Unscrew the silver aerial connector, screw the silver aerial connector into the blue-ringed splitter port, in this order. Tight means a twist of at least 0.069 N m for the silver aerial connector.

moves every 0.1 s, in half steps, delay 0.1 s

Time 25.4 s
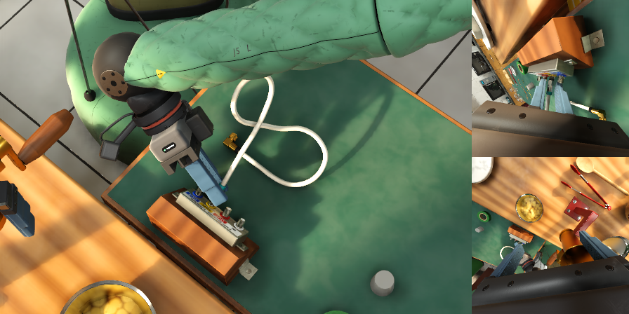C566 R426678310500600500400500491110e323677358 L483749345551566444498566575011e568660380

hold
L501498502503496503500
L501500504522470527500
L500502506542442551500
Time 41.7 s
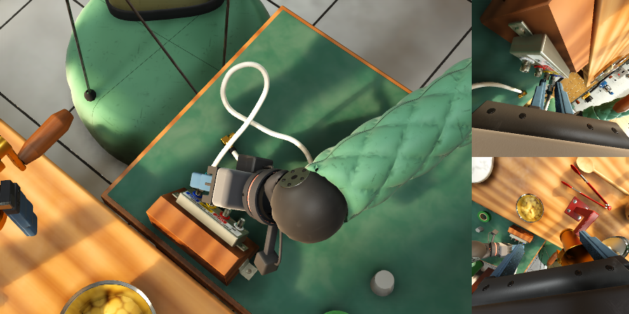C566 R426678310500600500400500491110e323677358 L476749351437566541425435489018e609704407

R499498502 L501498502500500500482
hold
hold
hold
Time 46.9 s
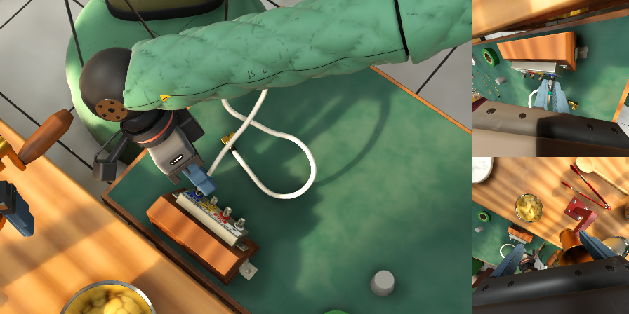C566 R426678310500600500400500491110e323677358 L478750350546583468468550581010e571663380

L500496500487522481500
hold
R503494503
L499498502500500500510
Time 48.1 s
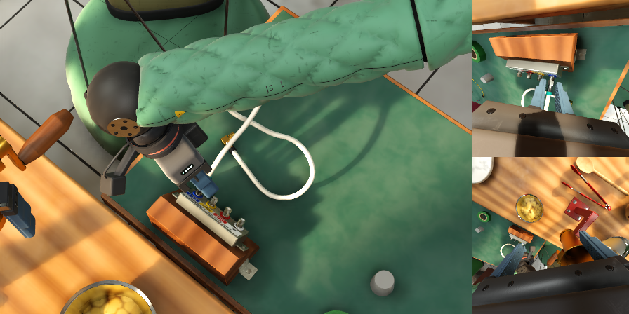C566 R426678310500600500400500491110e323677358 L477750350531595494441525577018e579670383

L493496506552428565500e582600553
L493496506552428565500e578600560
L493496504553428567500e573602568
L494494502552430565500e572604576
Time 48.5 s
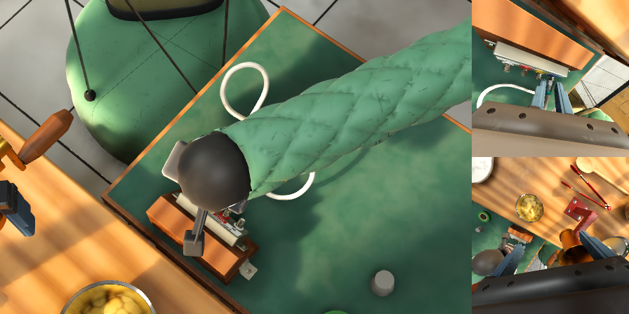C566 R426678310500600500400500491110e323677358 L476750351477591535412465533018e597689395

L498494501537450546500
L498498501516476523500
hold
hold
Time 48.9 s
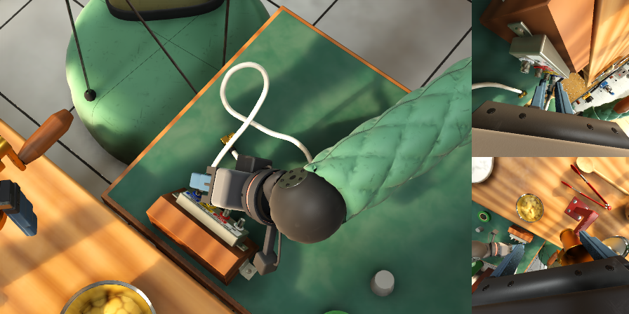C566 R426678310500600500400500491110e323677358 L475749351436566540425434489018e609703407

R498498501
R501498502 L501498502500500500482
hold
hold
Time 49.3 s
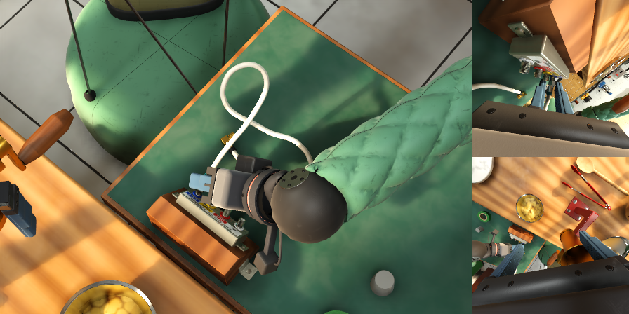C566 R426678310500600500400500491110e323677358 L475750351436566540425434489018e609704408

hold
L501498502
hold
L501500502490514486500
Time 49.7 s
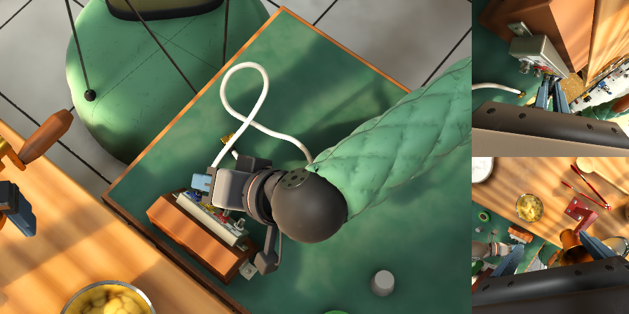C566 R426678310500600500400500491110e323677358 L475749351436565540426434489010e609704408

L503502503473538466500e457454445
L502502501460556450500
R496498501 L502502501454562444500
L504502501455562446500e424424431
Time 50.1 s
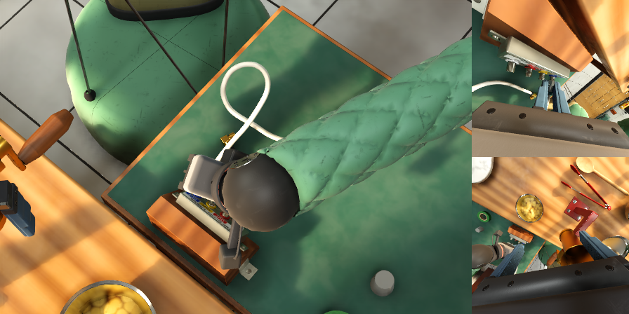C566 R426678310500600500400500491110e323677358 L476750351469587538413458525010e602694399

L504500499457562445500
R503496503 L504500499457562445500
L504500499457562445500e423434450
L504498499457562447500
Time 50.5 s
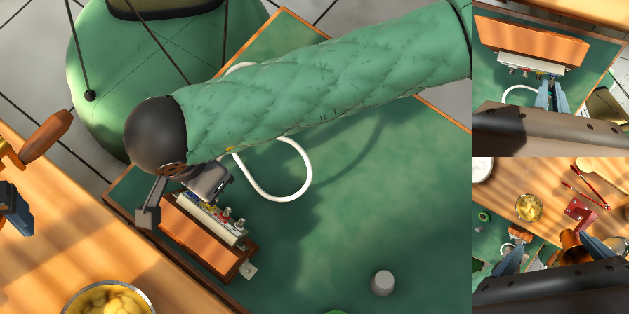C566 R426678310500600500400500491110e323677358 L477750350518598508428508569010e586677387

L503498497457562445500
L503496497460556450500e427448467
L501496498466550455500
L501496498472544462500
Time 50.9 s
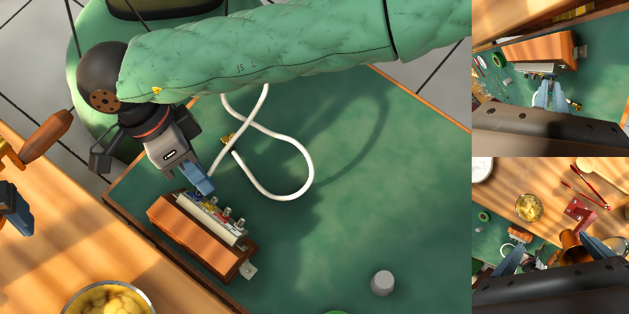C566 R426678310500600500400500491110e323677358 L478750349548580463474553580010e571663380

L500496500475538467500
L500496500478532471500
L500496500481528476500
L500498500487520483500
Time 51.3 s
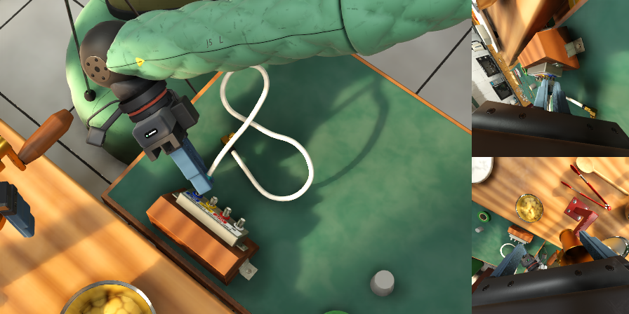C566 R426678310500600500400500491110e323677358 L478749349550557435511571570011e558655376

hold
L501498502
hold
hold
L501498502500502500533
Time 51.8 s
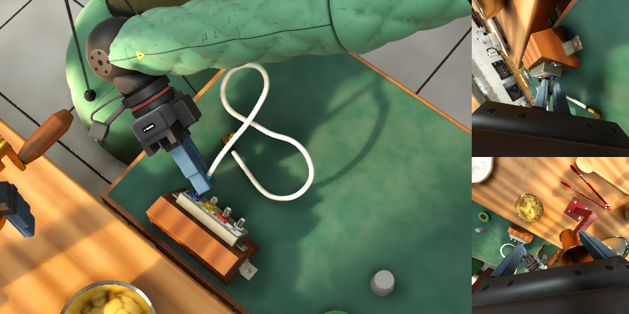C566 R426678310500600500400500491110e323677358 L478749349550553432516572568011e557654375

L501496502
L501496504
L498492509500500500500
L493482520503494503500e496492501
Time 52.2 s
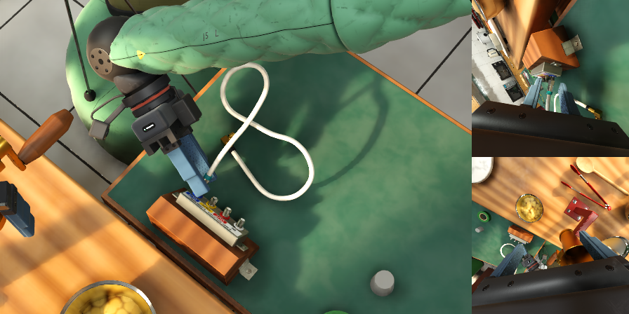C566 R426678310500600500400500491110e323677358 L477749349549554432516572568044e557654376

L489472530507488511500e488470509
L487458537510484516500e493450520
L487446538515482517500e507454527
L491438536517480518500e510444537
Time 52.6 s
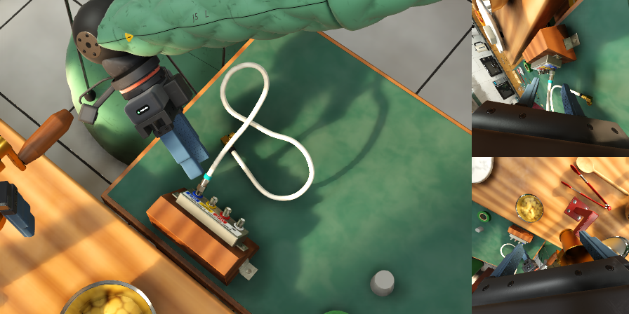C566 R426678310500600500400500491110e323677358 L475742355551561439504568573044e555647378

L493440529515478519500e512446538
L497446521512482515500e521468532
L499462513509488512500
L502478506
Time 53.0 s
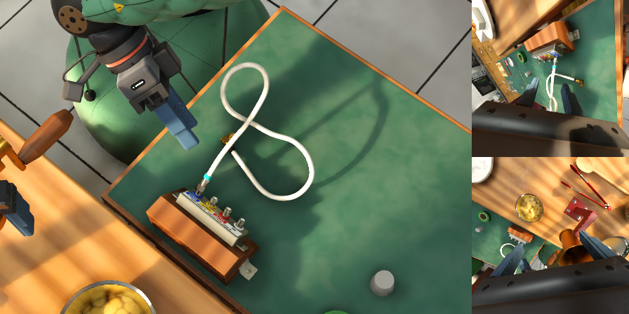C566 R426678310500600500400500491110e323677358 L474731361550573453486560579044e558635386

L501492504502498501500
hold
L501498502
hold
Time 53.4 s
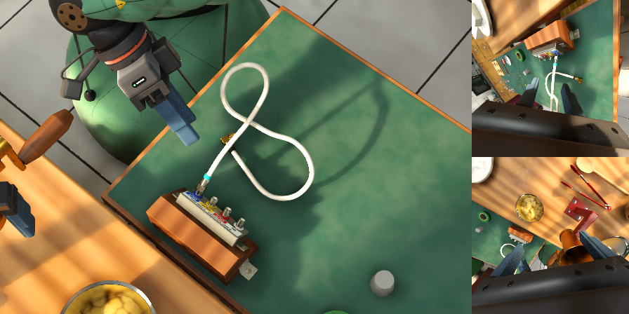C566 R426678310500600500400500491110e323677358 L474730361550575455484558580044e560635387

hold
hold
hold
hold
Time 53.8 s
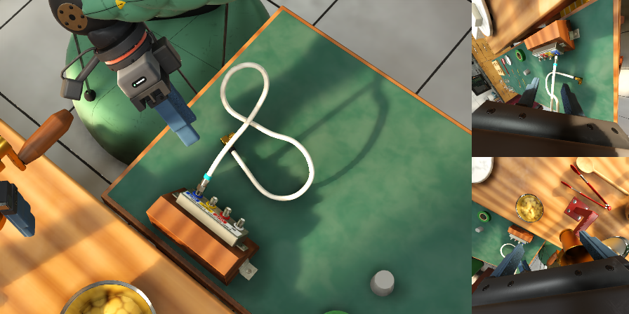C566 R426678310500600500400500491110e323677358 L474729361550575455484558580044e560635387

hold
hold
hold
hold
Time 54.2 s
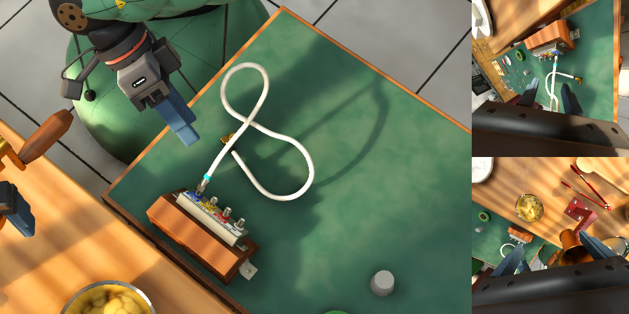C566 R426678310500600500400500491110e323677358 L474730361550575455484558580044e560635387

done
